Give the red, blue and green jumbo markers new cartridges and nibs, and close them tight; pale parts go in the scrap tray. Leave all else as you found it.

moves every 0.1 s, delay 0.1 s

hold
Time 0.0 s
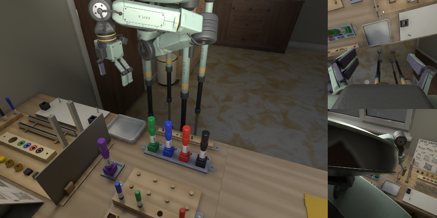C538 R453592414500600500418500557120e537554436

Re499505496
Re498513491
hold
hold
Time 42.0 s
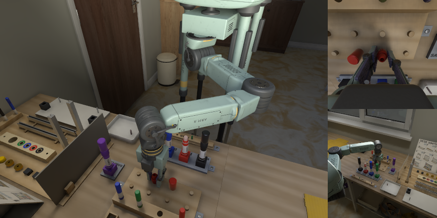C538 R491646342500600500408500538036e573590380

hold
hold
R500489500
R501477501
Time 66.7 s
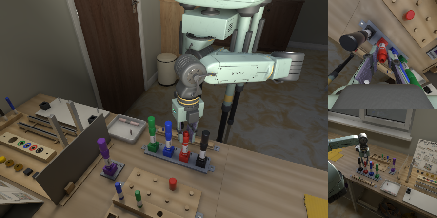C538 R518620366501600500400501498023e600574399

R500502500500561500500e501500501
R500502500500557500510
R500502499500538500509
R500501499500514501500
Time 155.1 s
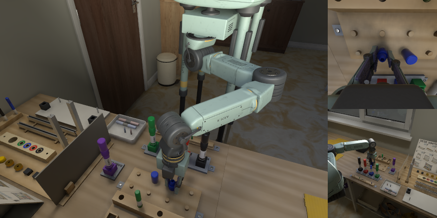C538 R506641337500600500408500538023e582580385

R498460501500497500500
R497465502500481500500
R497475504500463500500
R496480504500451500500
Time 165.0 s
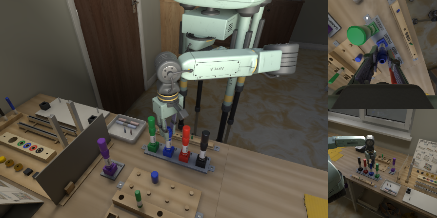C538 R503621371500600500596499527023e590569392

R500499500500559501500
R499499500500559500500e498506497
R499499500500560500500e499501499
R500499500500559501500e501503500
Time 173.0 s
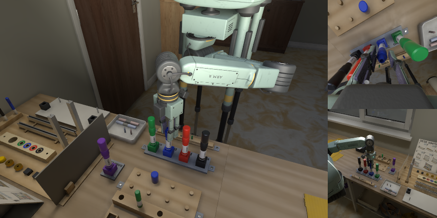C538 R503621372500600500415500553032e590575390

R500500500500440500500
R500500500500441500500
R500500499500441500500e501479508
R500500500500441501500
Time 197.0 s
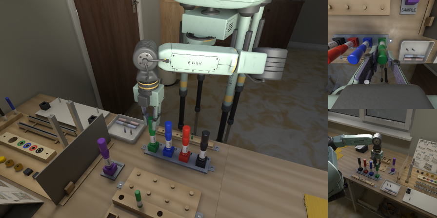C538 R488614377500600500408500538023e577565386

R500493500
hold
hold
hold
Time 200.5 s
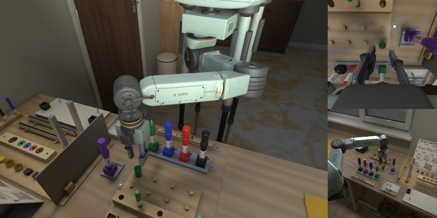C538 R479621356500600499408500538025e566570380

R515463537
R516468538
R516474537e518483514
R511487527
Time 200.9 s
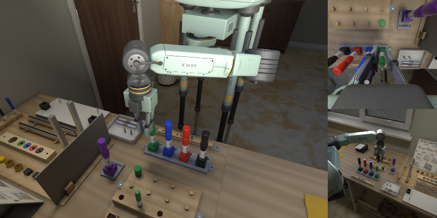C538 R485608370500600499407500538018e574562386

R507501517
R503514508
R501519502
R500514500
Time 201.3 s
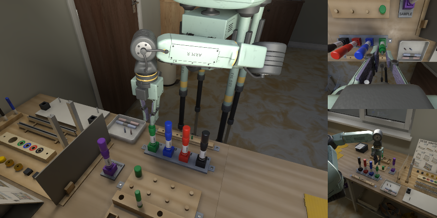C538 R488609376500600500407500538018e576563386

hold
hold
R500500500500500500482
hold
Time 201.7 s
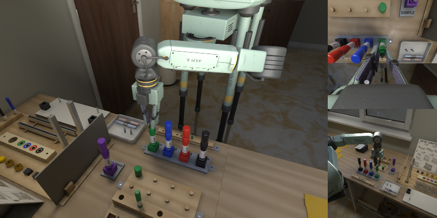C538 R488612376500600500407500538018e576564386

hold
hold
hold
hold
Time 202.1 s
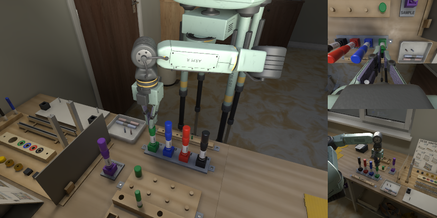C538 R488612376500600500407500538006e576564386

hold
R500496500
R500494500
R500494500
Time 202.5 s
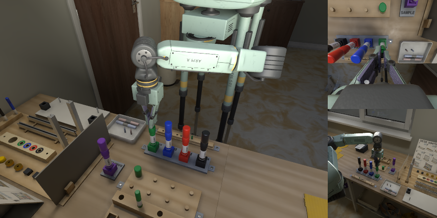C538 R488611376500600500407500538005e576563386

hold
hold
hold
R499495500
R497491502
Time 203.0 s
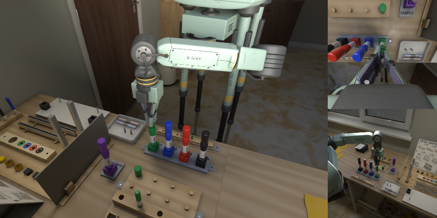C538 R488609376500600500407500538005e576563386

R489495508
R480505515
R470514521
R465520524
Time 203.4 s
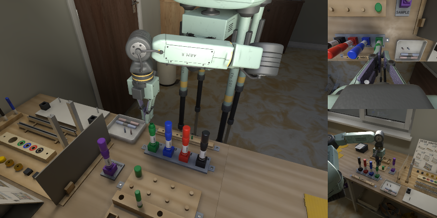C538 R480610382501600500407501538005e569562384

R462524526
R463525526
R464526526e462502492
R464526525
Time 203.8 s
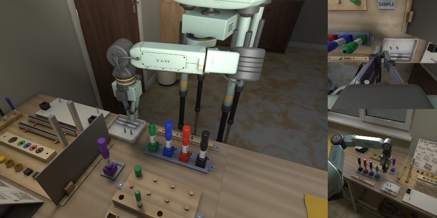C538 R464621393501600500407501538005e553563380

R464528525
R467528523
R475525518
R484521512
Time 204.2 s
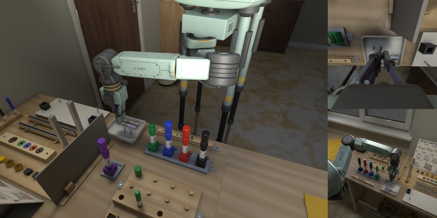C538 R451632402501600500408501538005e536566378

R492512505
hold
hold
hold
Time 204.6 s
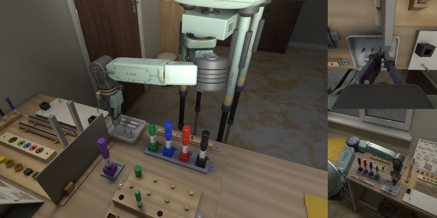C538 R448636404500600500407500538005e534568377

R500500500
hold
R500501500
R500507500
R500513500
R500515500
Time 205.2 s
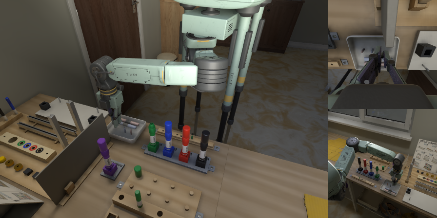C538 R448639404500600500407500538005e533569377

R500514500500500500514
R500510500
R500505500
hold
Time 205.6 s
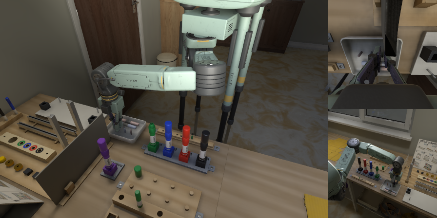C538 R448643404500600500407500538019e533571376

hold
hold
hold
hold
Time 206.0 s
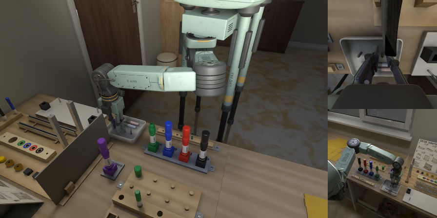C538 R448643404500600500407500538020e533571376

hold
hold
hold
hold
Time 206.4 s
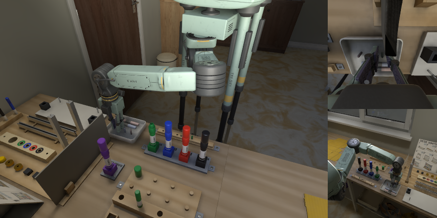C538 R448643404500600500407500538020e533571376

hold
R500498500
R500490500
R501480500500501500500
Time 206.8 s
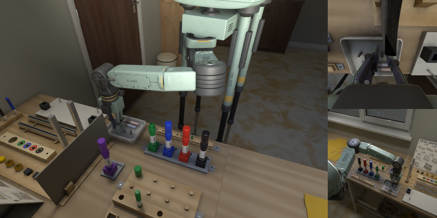C538 R448642404500600500407500538020e533570377

R507470496500503500500
R514464491500506500516
R523463485500510500500
R529466481500513500500
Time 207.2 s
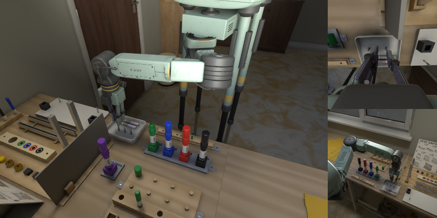C538 R454627400500600500411500546027e541565378

R533471478500515500500
R537473476500516500500
R538475475500516500500
R538477475500516499500
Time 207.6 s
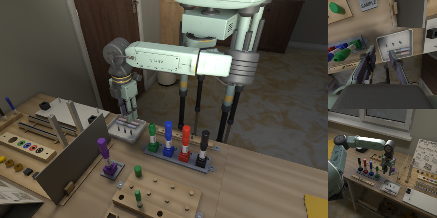C538 R469615390499600500424499565036e559564380

R539480474500517499500
R538485475500517499500
R533492478500515499500
R525502484500511499500
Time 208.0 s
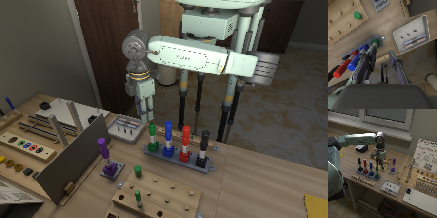C538 R484608380499600500442499581036e573568383

R514517491500506499500e514510503
R505528496
R500528499
R500524500500500500464
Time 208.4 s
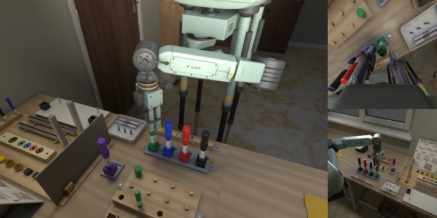C538 R488618377500600500446500584036e577573383

R500514500
R500506500
hold
hold
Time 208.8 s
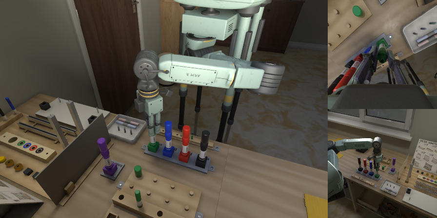C538 R488621378500600500446500584024e577575383

hold
hold
hold
R500500500499476500500
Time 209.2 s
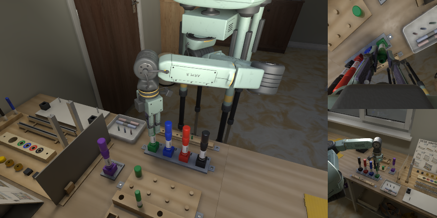C538 R488621378500600500444500583023e577575383

R500500500499452500500
R500500500500442500500
R500500500500441500500
R500500500500443500500
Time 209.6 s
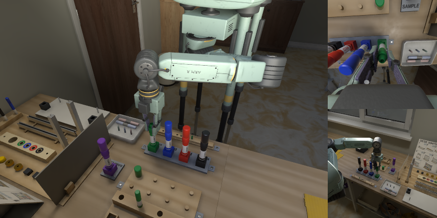C538 R488621377500600500401500512023e578568386

R500500500500443500500e502476509
R500500500500443500500e500488504
R500500500500442500500e500497501
R500500500500443501500e500503499
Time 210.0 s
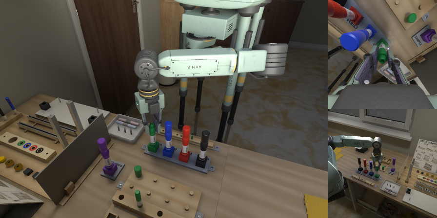C538 R488621377500600500425500434023e578562387

R499500501500441501500e500500500
R499500500500441500500e500502499
R499500500500442501500e500499501
R499500500500442501500e501499501
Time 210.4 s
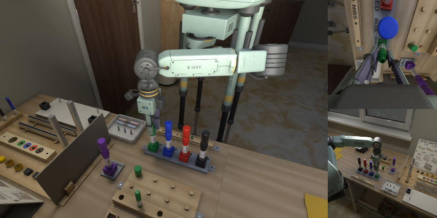C538 R488621377500600500492500400023e578562388

R499500500500442501500e500501500
R499500500500441501500e501503499
R499500500500441501500e501503499
R499500500500442501500e501501500
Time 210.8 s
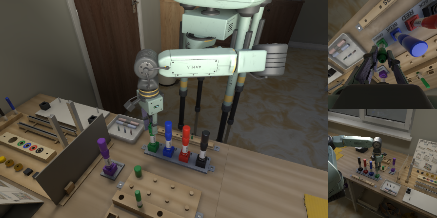C538 R488621378501600500578499437023e578563387

R499500500500442501500e501502500
R499500499500443501500e501497502
R499500499500442501500e501501500
R499500499500441501500e501499501
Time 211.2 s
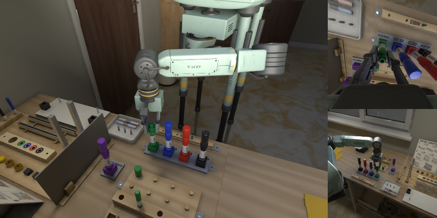C538 R488621378500600500598499517023e578562388

R499500499500442501500e501503499
R499500499499442501500e501498501
R500500499499446501510
R500500499499463501509e501493504
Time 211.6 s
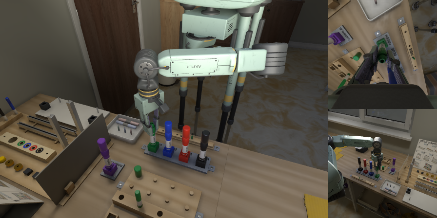C538 R488621377500600500556500583027e578560388

R500500500500486500500
R500500500500519500500e500513495
R500500500500544500500
R500501500500555500500
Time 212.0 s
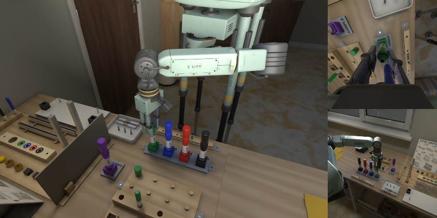C538 R488621378500600500575500566032e578564387

R500500500500559500500
R500500500500559500500e498523492
R500500500500558500500
R500501500499558500500
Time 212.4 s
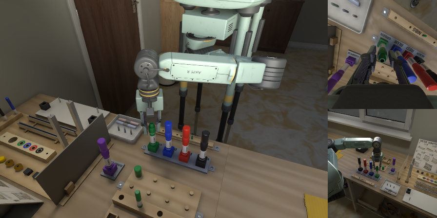C538 R488621377500600500599500486032e578573384

R500500500499559500500e499507498
R500500500500558500500e500492502
R500500500500557500500
R500500500500557500500e500500500
